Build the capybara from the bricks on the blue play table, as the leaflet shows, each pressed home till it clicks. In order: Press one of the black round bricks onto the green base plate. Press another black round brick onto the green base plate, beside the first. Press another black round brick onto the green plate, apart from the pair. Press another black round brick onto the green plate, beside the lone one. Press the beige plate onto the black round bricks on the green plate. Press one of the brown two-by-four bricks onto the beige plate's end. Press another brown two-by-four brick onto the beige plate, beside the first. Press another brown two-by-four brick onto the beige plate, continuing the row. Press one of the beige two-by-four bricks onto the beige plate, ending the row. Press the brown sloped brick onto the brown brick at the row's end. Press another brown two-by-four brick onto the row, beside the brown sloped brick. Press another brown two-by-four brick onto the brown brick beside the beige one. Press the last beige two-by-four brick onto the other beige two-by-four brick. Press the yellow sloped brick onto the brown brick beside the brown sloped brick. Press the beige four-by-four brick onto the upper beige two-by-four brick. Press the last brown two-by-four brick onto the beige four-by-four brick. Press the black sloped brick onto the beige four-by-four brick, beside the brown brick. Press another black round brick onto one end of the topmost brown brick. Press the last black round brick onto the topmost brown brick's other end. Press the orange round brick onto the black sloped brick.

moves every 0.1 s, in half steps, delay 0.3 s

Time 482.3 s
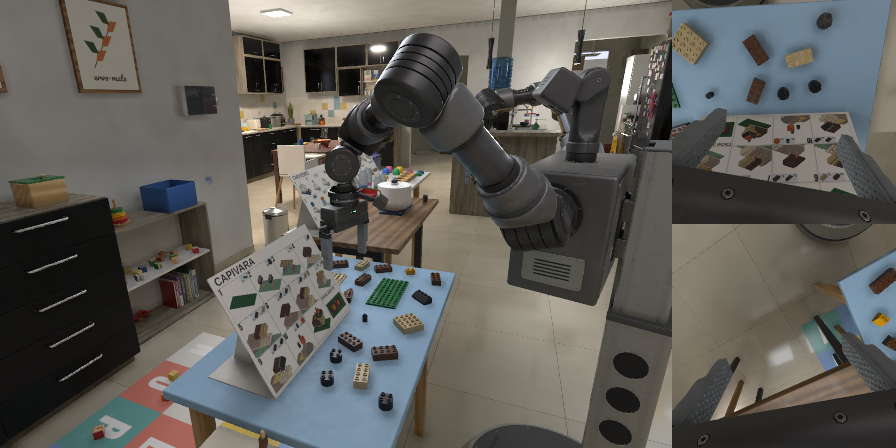C517 R628574614500600500436500423110e689494600 L505584453500600500436500423110e532492399

hold
R500496500 L500498500
R500490500e500490500 L500490500e500490500
R500480500e500480500 L500480500e500480500
R500472500e501470502 L500470500e500470500
R502464499e500464500 L502464499e500464500
R500454500e501456497 L500454500e502456499
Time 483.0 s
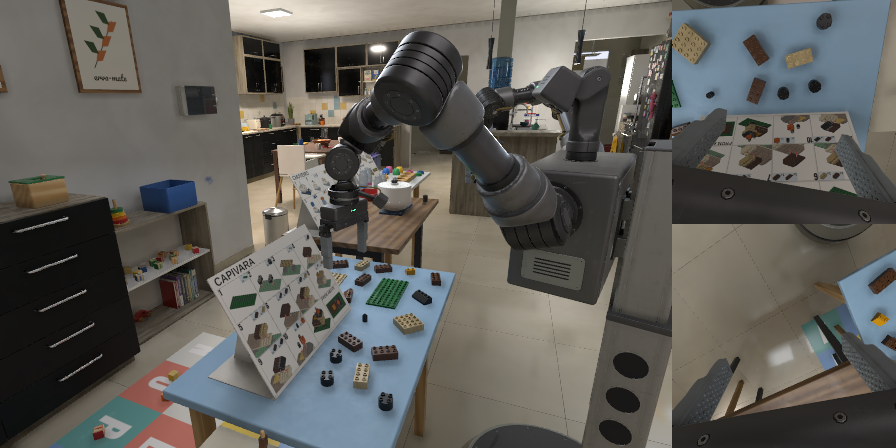C517 R628572615500600500436500423110e689492600 L505581453500600500436500423110e532490399

R500446500e500452496 L500446500e504452500
R500448500e501452497 L500448500e504452500
R502454499e500456500 L502454499e500456500
R500460500e500458500 L500460500e499458498
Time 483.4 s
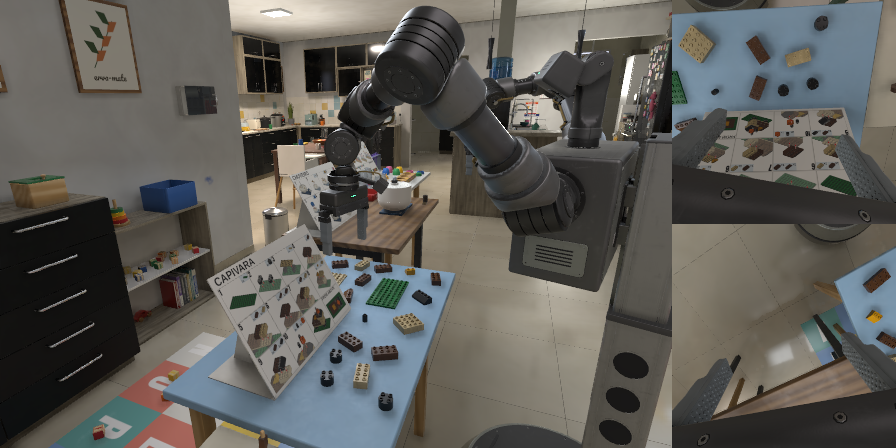C517 R628563615500600500436500423110e689483600 L505572453500600500436500423110e533481399

R500458500e500458500 L500458500e500458500
R500456500e500458500 L500456500e500458500
R500458500e500458500 L500458500e500458500
R500458500e500458500 L500458500e500458500
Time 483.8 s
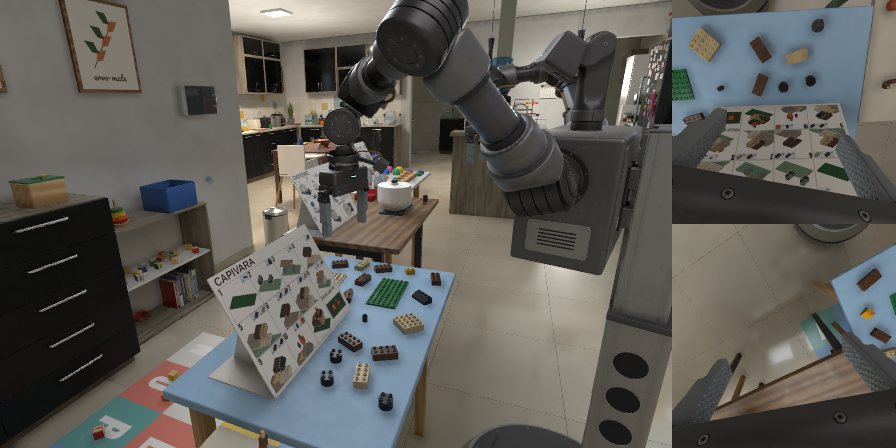C517 R628553614500600500436500423110e689474600 L505563453500600500436500423110e533472399

R500460500e500460500 L500460500e500460500
R500460500e500460500 L500460500e500460500
R500462500e501460502 L500462500e498460501
R500460500e500458500 L500458500e500458500
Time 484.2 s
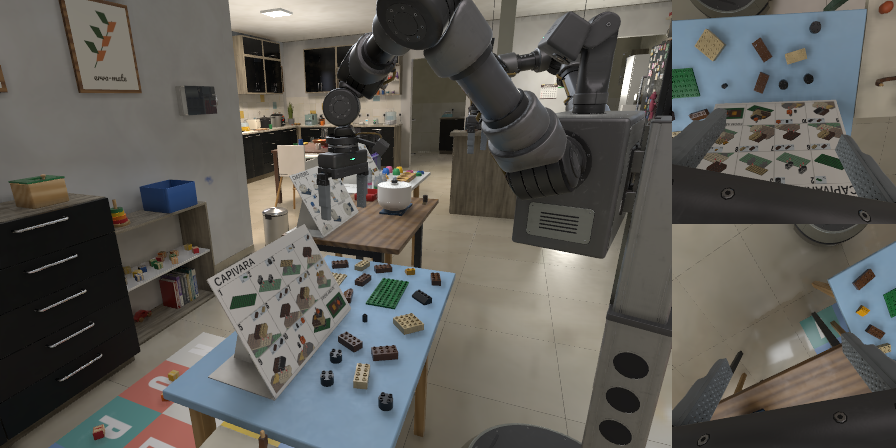C517 R628545614500600500436500423110e689467600 L505555453500600500436500423110e533465399

R500456500e500456500 L500456500e500458500
R502456499e500458500 L500456500e502458499
R500458500e500458500 L500460500e500458500
R500462500e500460500 L502462499e500460500
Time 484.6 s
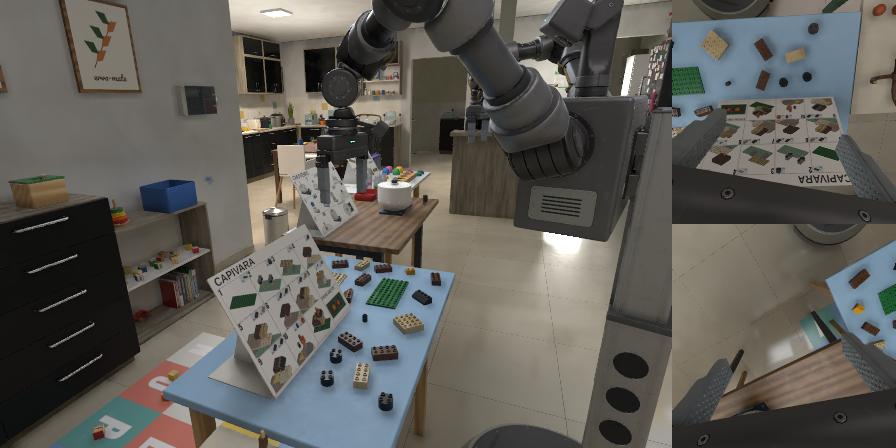C517 R628535615500600500436500423110e689456600 L505545453500600500436500423110e533454399

R500462500e500460500 L502460499e500460500
R500458500e500460500 L500458500e500458500
R500458500e500458500 L500458500e500458500
R502458499e500458500 L500458500e500460500
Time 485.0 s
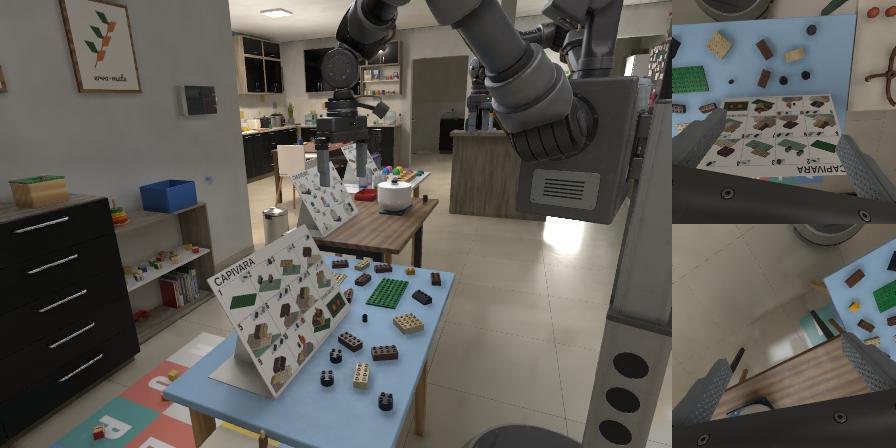C517 R628527615500600500436500423110e689448600 L505536453500600500436500423110e533446399

R502460499e501460502 L500462500e497462499
R500462500e501460502 L500462500e497460499
R500468500e500462504 L500466500e496462500
R500474500e500470504 L500474500e496468500
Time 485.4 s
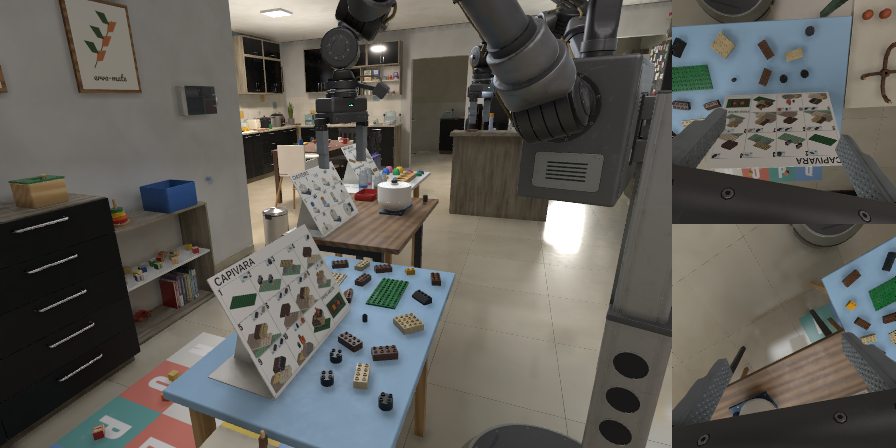C517 R628519614500600500436500423110e689441600 L505528453500600500436500423110e533439399

R500484500e500482504 L500484500e498480501
R500494500
hold
hold
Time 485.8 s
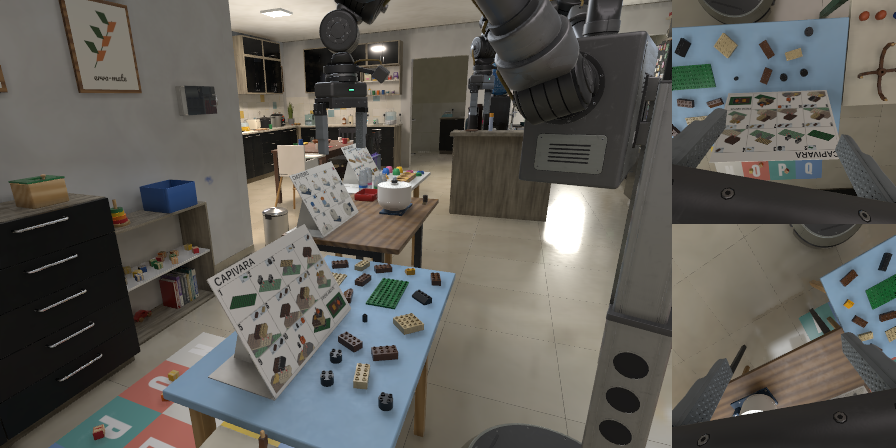C517 R628513614500600500436500423110e689433601 L505522453500600500436500423110e532430399

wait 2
R502498499
R505496502
R510496509501502502500
R516494513502504504500e519496494
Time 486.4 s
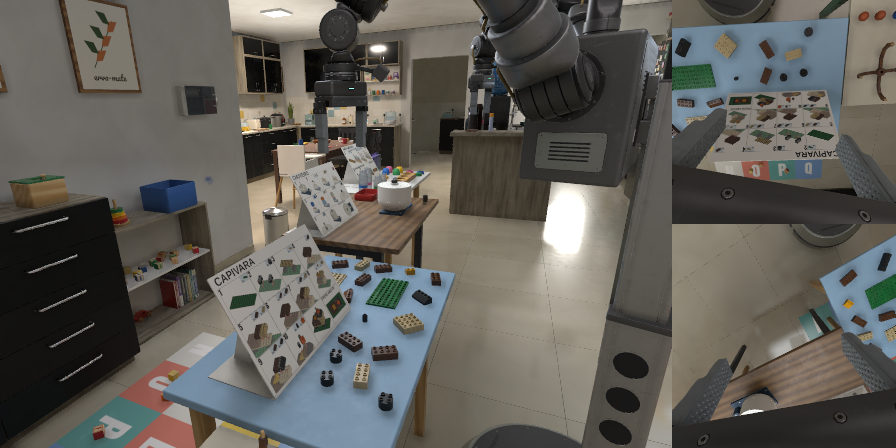C517 R628512614500600500436500423110e689433601 L505522453500600500436500423110e532430399

R523494514502506504500e527494491
R529492516502506504500e531498491
R532492519502506506500e538500492
R537492521502506506500e544500490
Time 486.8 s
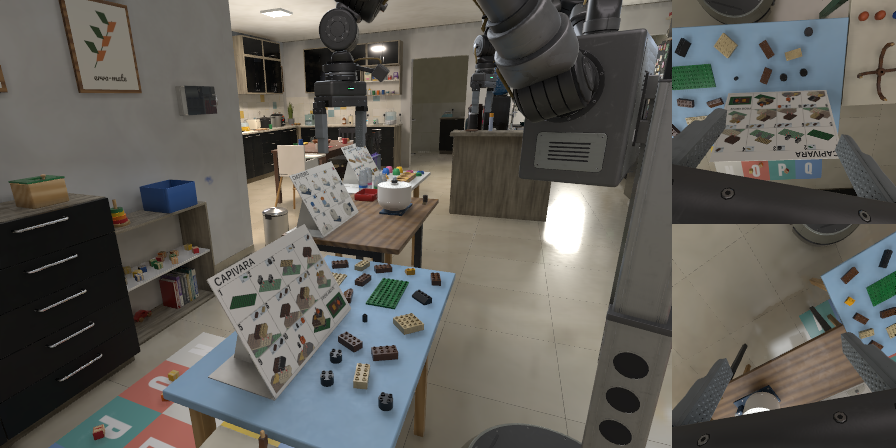C517 R632511617498600501434499425110e693432599 L505522453500600500436500423110e532430399

R543494523501508506500e549502488
R547496523501508508500e554508488
R551498522501508508500e559510485
R553502521499508509500e561514485
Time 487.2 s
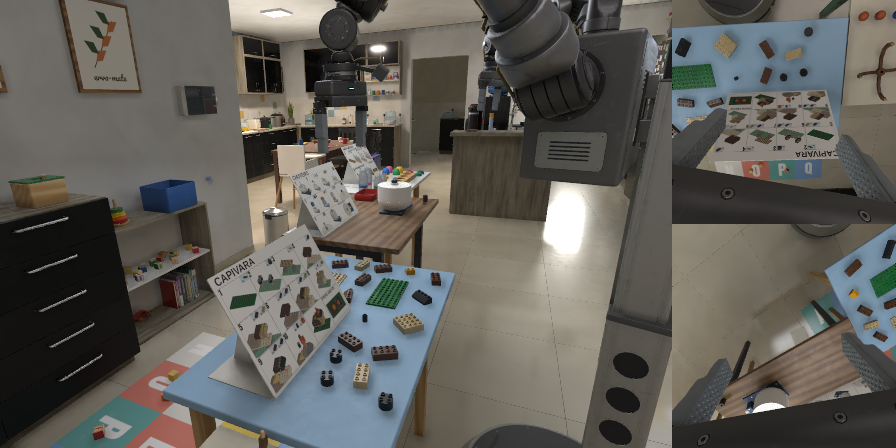C517 R639510621494600502431497428110e702433597 L505522453500600500436500423110e532430399

R554506518498508512500e565520483
R553510516497508512500e567524484
R551516513497508514500e568530486
R550522509497506514500e566536487
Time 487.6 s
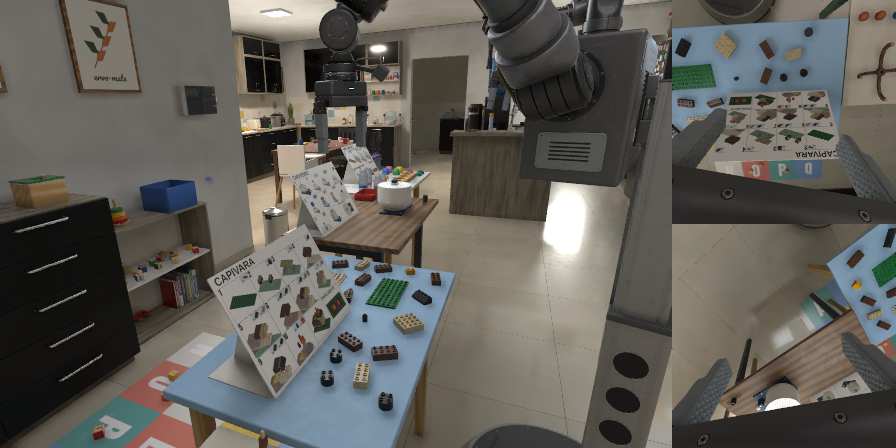C517 R650510625486599502427491432110e716436594 L505522453500600500436500423110e532430399

R546528506496506515500e564544488
R538534503494504516500e561550489
R530538498492502517500e556556493
R521544493493498518500e550562496
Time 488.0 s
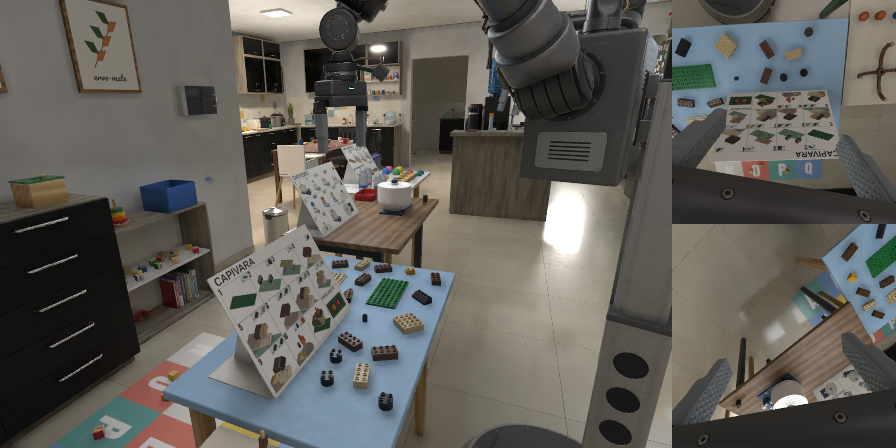C517 R661515627475597500425481436110e730444591 L505522453500600500436500423110e532430399

R511548491491496519500
R499550487491494519500
R488552483491492519500e530574509
R478552479493490520500e523578512
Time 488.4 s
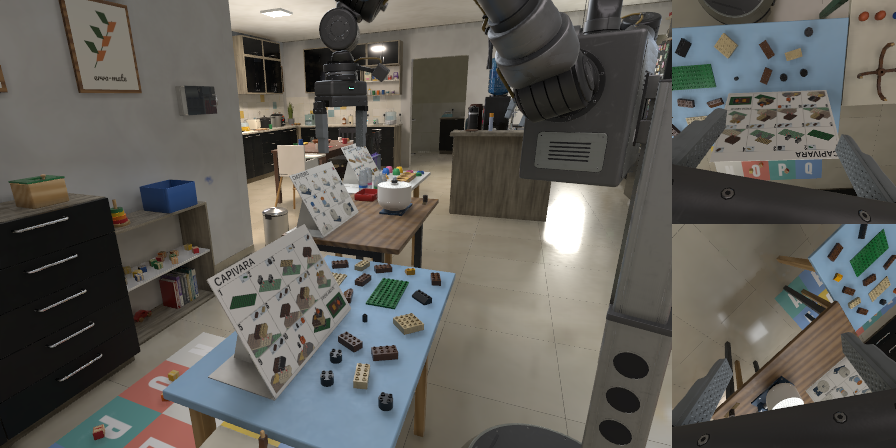C517 R665523627464593496429469437110e739454590 L505522453500600500436500423110e532430399

R467550475493488520500e513574514
R457546471493484520500e502570519
R449542468493482518500e493568525
R442538466495480518500e484564529
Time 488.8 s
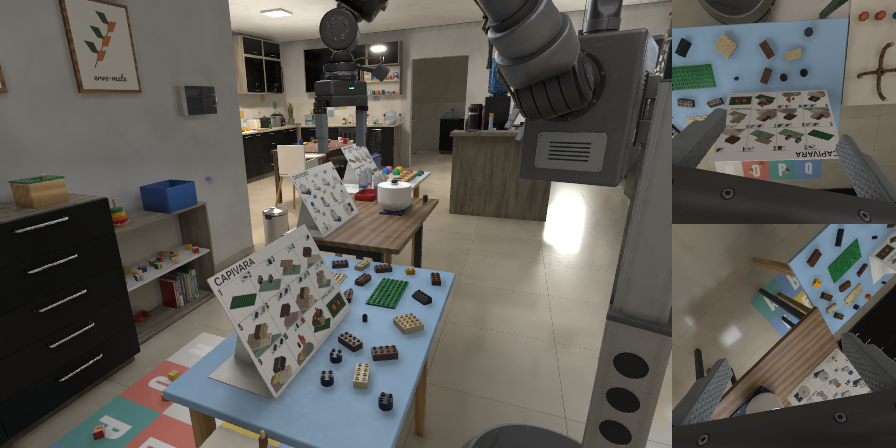C517 R661535622449585486440454435110e746473592 L505522453500600500436500423110e532430399

R437534464496476517500e477560534
R437530464499476513500e469548535
R438526463499476509500e458538538
R440524463501474506500e453532542
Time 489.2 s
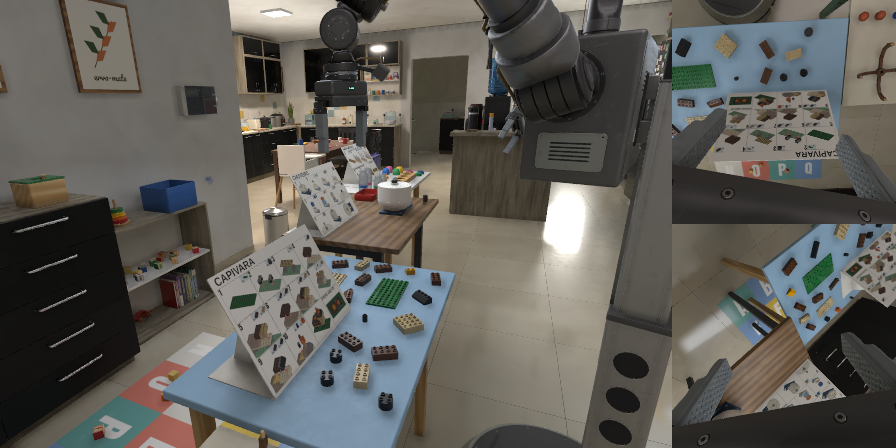C517 R649544615441577475458444429110e743487598 L505522453500600500436500423110e532430399

R444522465503474503500e444526542
R450522469507474495500e438518544
R456520473509474492500e431502543 Le500498500
R463516481512474488500e429488537
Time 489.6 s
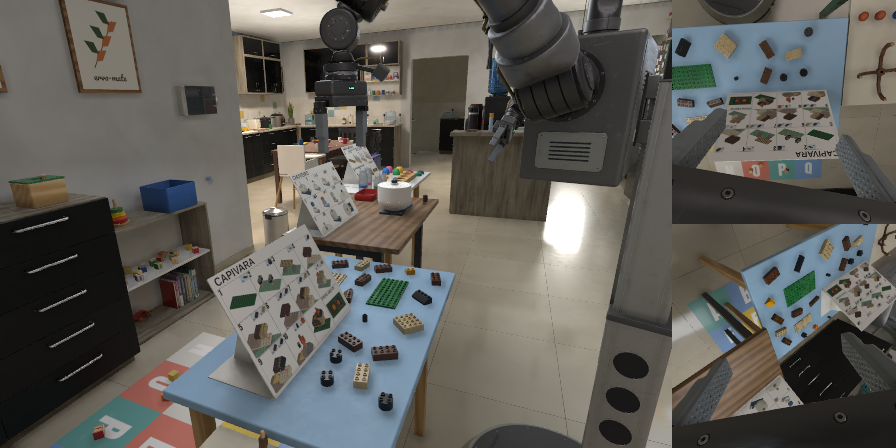C517 R638548609443574465473443423110e736493605 L505522453500600500436500423110e532430399

R470512487516472487500e429476537
R479506492517474484500e431466532
R487502499519478483500e436460523
R492498508521480482500e441452519
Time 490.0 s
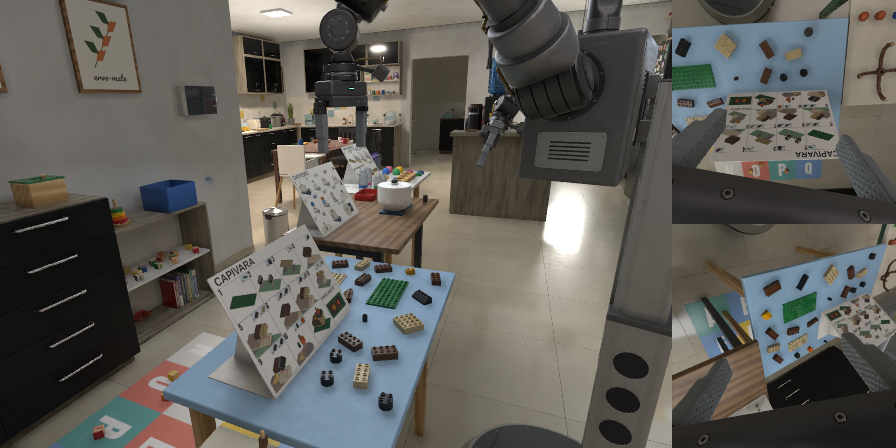C517 R628553603457582461486452413110e719492615 L505522453500600500436500423110e532430400

R498494516522482484500e444452511
R502490521523484483500e451450508
R506486524523486483500e456448504
R509482527522488484500e462446499
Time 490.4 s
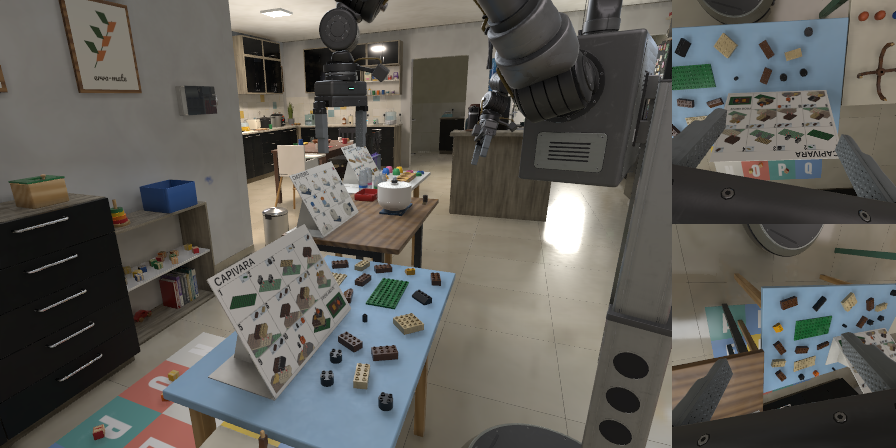C517 R626552605473591468495466406110e706483619 L505522453500600500436500423110e532430400

R512480528520490485500e470448496
R512480528520492487500e471452493
R514478529520494487500e475454491
R514478527517494488500e481458491
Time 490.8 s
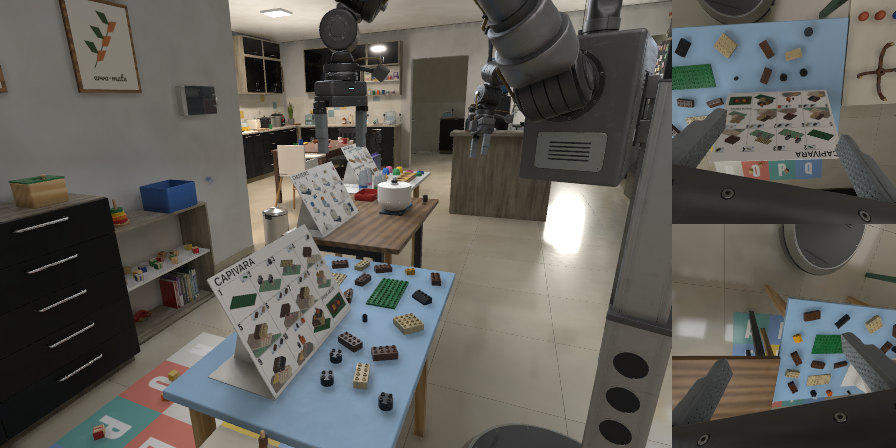C517 R628549610486597481501481402110e698472619 L505522453500600500436500423110e532430400

R513480525515496489500e483464492
R511482519511498491500e486470493
R509484516510498493500e490474491
R508488514508498494500e495480493
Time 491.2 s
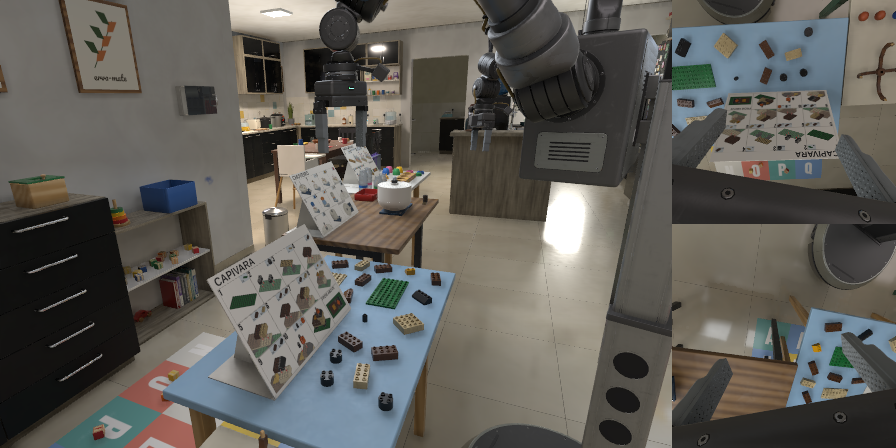C517 R631545616495600494504494400110e694463618 L505522453500600500436500423110e532430400

R506492508
R504494505504500498500
hold
R500500500
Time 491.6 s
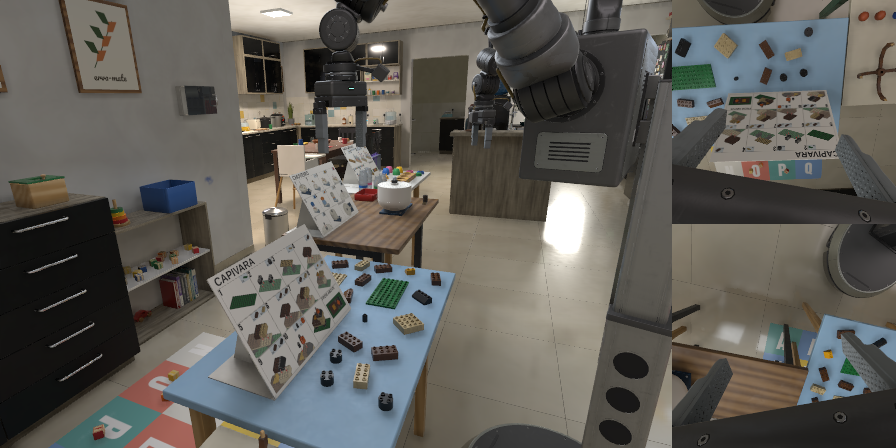C517 R633542619500600499505499400110e693460616 L505522453500600500436500423110e532430400

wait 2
B500500501
B500500507
B500500517
B500500528
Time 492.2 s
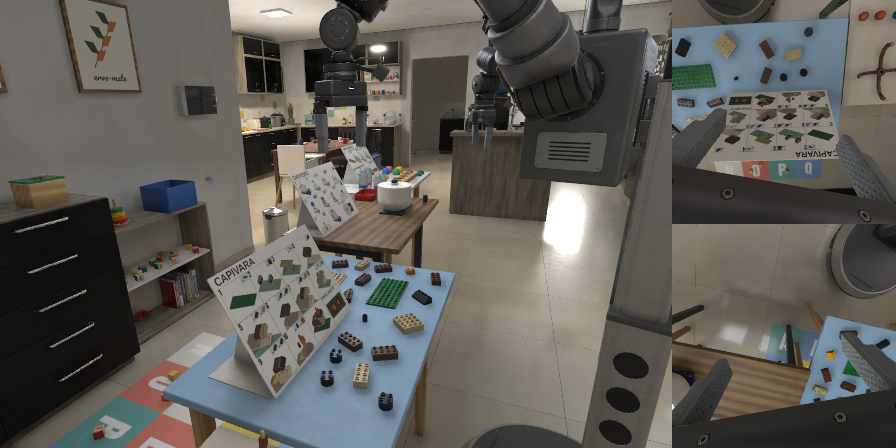C517 R633542619500600500505500400110e692459616 L505522453500600500436500423110e532430399

R497498497 L498500496 B500500537
L498500494 B500500545
R497500497 B500500553
L501500497 B500500561
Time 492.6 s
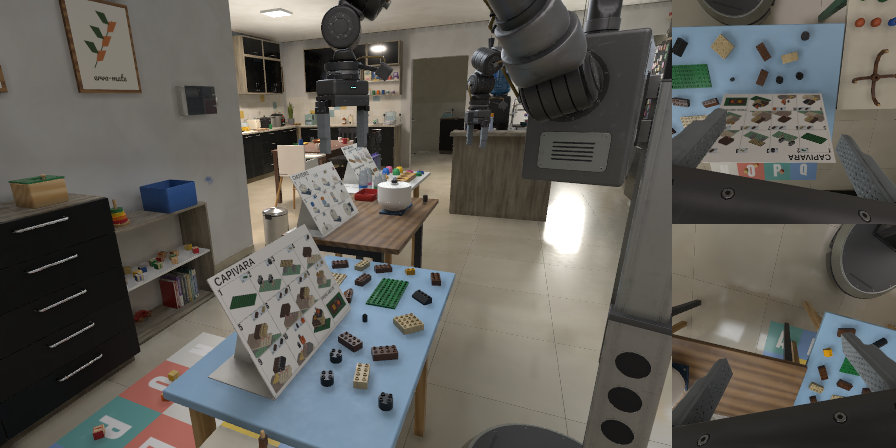C517 R624542618500600500511500401110e681459619 L506522445500600500441500419110e538430391

B500500568
L501500497 B500500573
R499498498 B500500577
L501500497 B500500581
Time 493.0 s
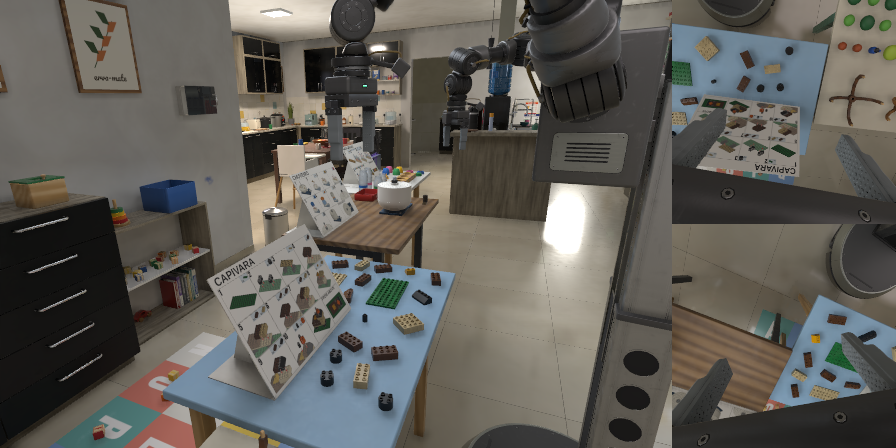C517 R599542611500600500527500404110e654459622 L512522421500600500455500411110e553430372

B500500582
B500500582
B500500582
B500500579
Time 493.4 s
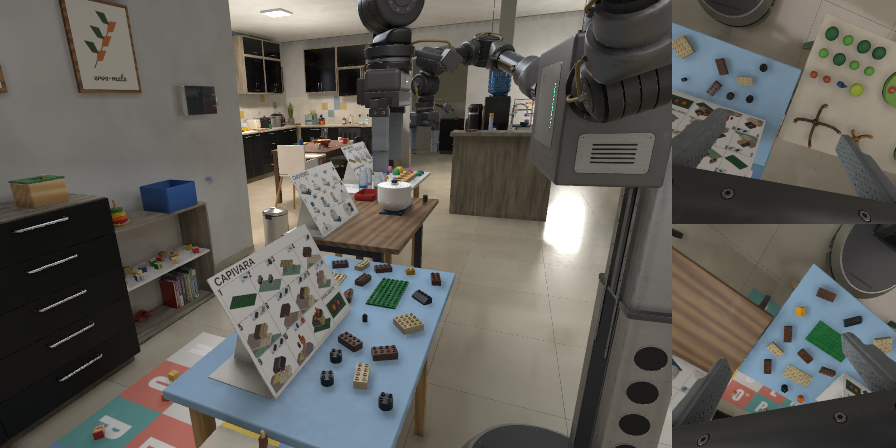C517 R568542596500600500548500412110e618459618 L527522390500600500477500403110e578430352

B500500576
B500500573
B500500566
B500500560
